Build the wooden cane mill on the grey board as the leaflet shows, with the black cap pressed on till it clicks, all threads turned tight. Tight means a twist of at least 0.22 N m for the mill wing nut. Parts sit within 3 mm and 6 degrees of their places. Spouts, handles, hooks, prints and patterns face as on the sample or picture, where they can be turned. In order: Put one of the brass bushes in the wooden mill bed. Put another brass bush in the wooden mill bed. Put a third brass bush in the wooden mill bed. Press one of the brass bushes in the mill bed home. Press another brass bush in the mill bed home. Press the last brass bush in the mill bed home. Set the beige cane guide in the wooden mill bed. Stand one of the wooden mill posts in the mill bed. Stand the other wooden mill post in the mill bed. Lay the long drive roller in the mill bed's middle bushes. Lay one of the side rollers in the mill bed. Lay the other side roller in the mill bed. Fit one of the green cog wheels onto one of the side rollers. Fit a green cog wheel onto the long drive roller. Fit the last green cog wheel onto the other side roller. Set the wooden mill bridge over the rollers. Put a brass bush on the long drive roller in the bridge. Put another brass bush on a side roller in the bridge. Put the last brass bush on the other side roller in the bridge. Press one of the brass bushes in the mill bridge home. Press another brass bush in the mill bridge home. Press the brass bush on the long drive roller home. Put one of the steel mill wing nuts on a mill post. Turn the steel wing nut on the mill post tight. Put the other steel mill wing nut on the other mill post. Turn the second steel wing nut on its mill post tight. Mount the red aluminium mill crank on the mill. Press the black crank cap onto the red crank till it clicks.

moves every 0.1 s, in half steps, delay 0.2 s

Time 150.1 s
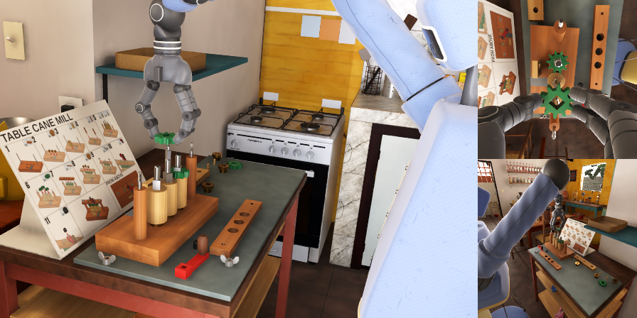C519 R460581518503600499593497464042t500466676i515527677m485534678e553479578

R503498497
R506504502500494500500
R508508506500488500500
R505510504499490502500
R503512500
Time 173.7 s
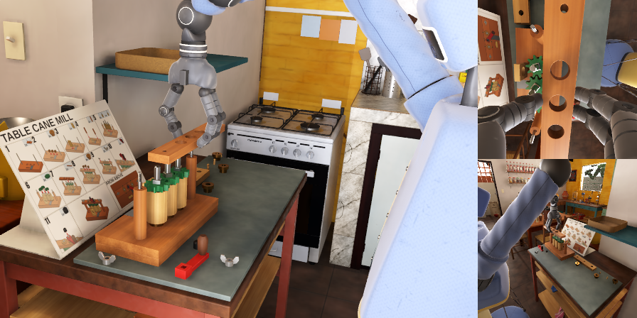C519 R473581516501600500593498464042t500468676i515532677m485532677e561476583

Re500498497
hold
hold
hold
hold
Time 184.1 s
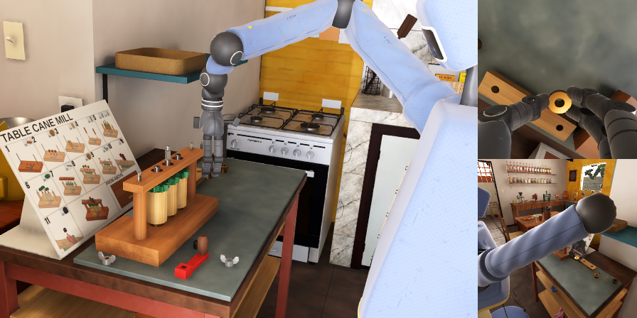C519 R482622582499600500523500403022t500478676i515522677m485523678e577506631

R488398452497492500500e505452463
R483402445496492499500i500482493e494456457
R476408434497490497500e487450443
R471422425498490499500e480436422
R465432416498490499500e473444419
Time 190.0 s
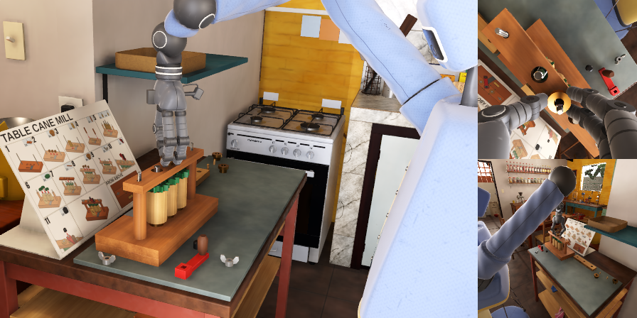C519 R461595520501600498545497411026t500475676i515523678m485525678e550485584

Rt500489500i500511500m500508500
Rt500492501i500506501m500505500
Rt500495501
Rt500499501
R503486497t500501500
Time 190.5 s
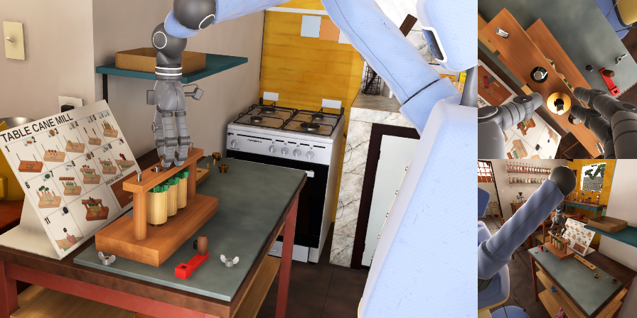C519 R460595520501600498545497411046t500465676i515534678m485533678e550485584

R503472497
R512460507500496500500
R528456525499494502500
R544464548499490502500
R554476570500488503500e565484553
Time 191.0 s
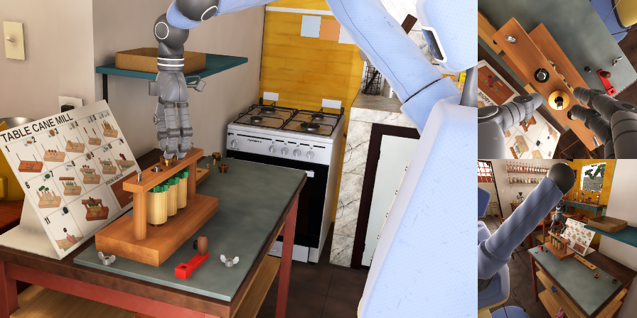C519 R462589521501600498547497412046t500465677i515533678m485533678e553483584

R553490587500490503500e571490562
R550500597500492503500e568502568
R541510605500494500500e561510567
R533518606500496500500e555516562
R527526607502498501500e549520560
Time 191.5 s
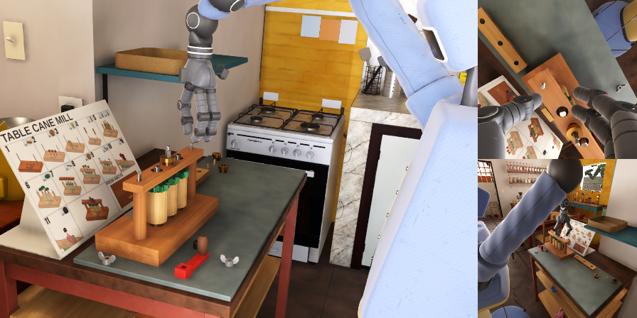C519 R477586547498600496555498417046t500465677i515533678m485533678e575480604

R527532604503498503500e544524556
R525538603e542528557
R526544601502500501500e540532555
R526546601503500503500e540532553
R526546598e539534550
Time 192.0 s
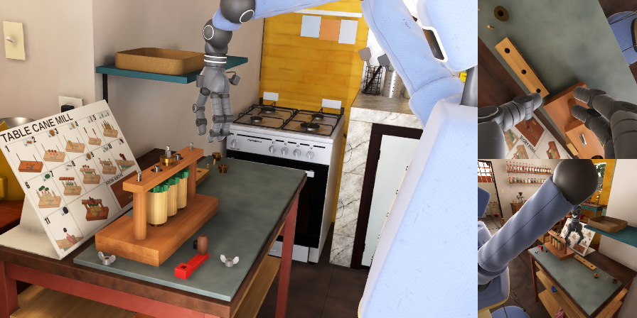C519 R483595574497600496557499418046t500465677i515533678m485533678e586485617

R525546597503500503500e539536547
R523548598503500503500e538538546
R522548597e533550552
R520550599e528568561
R518552599
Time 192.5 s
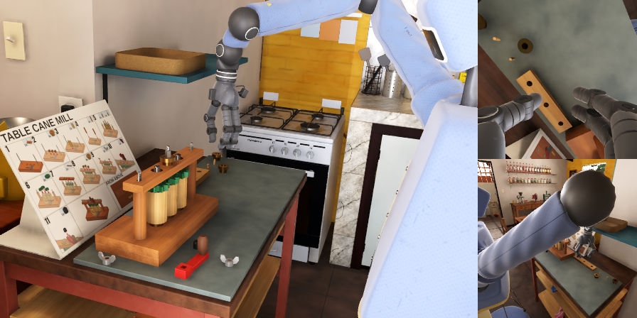C519 R489609603495600497557501418046t500465677i515533678m485533678e597495631

R513552598501502498500
R510546577
R505542551501500498500
R503526525
R501510508
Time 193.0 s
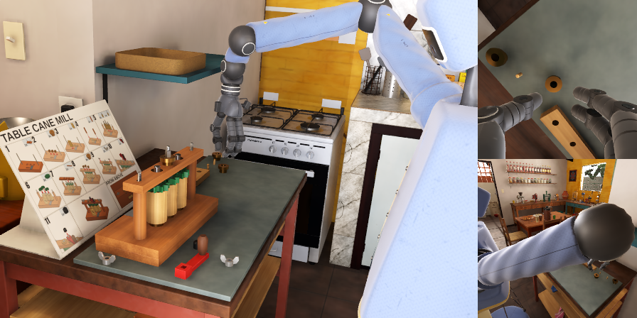C519 R493623628496600497556500417046t500465677i515533678m485533678e603509643

hold
hold
R500500497
R500520497e491524511
R501540496501502498500e485546521
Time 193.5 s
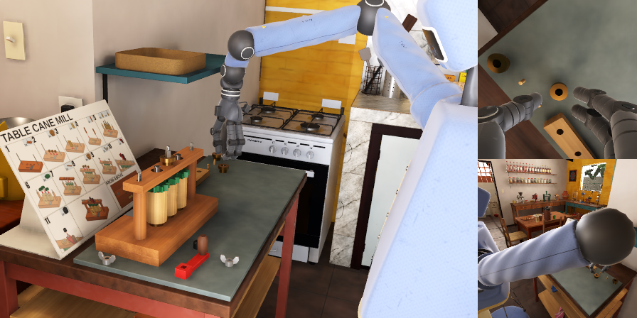C519 R493626630496600497557500417046t500465677i515533678m485533678e603511644

R500548497e487548523
R500538497e492532514
R501520496
hold
hold
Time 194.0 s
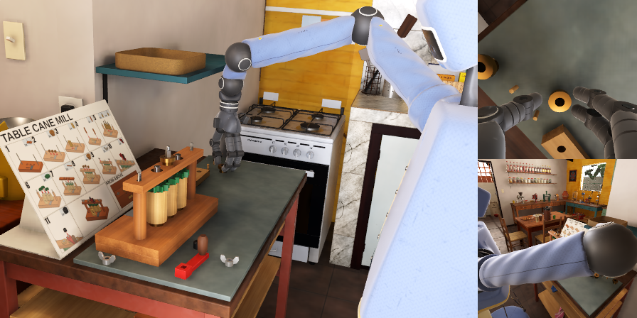C519 R493636630497600498556500417046t500465677i515533678m485533678e600519648

hold
Rt500504500i500496500m500496500
Rt500512500i500488500m500488500
Rt500512500i500488500m500488500
Rt500501500i500499500m500499500
Rt500507497i500495498m500495498
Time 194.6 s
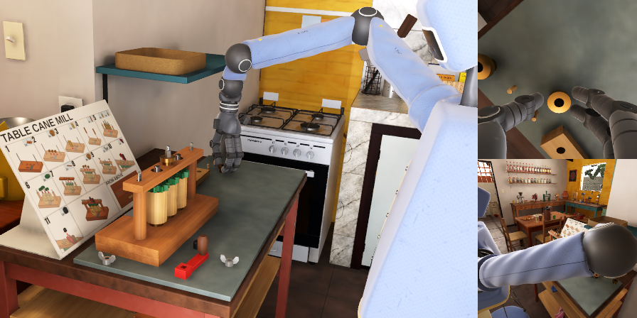C519 R493637630497600498556500417037t500470677i515529678m485529678e600519648

Rt500517493i500487495m500487495
Rt500526489i500480493m500480493
Rt500523490
R501492498i500481493m500480493
R499476494t500523491
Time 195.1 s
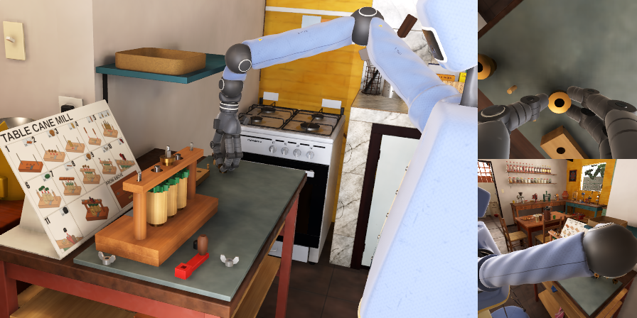C519 R493637630497600498556500417025t500476675i515523677m485524677e600519648

R500456484500500503500
R495440455502500504500
R491432426502502504500e498468483
R486434409501502506500e489464478
R482434401501502506500e485468477
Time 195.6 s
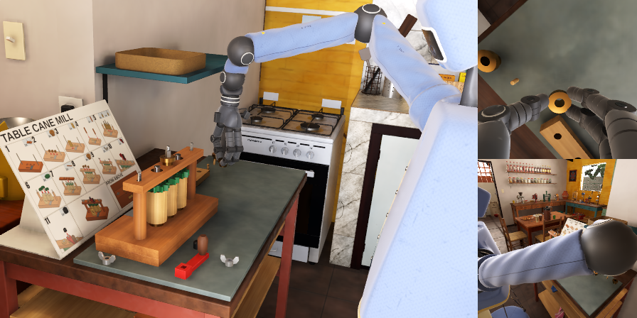C519 R492629626495600498556501417024t500477675i515523677m485523677e602516647

R481436402499502504500e476470473
R478436400499502504500e471468469
R475432400499502502500e466464465
R474434402497502500500e460464460
R468434402e457464455
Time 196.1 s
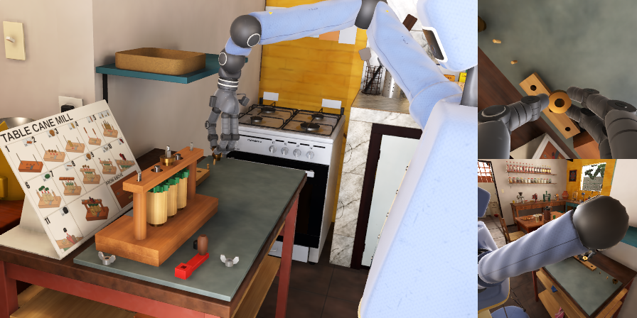C519 R487611600490599499554505416024t500477675i515523677m485523677e597505639

R467436404e454466452
R464438401498500499500e449468449
R463442403e447470444
R457444404498500499500e449460433
R455446402497500497500e454446417
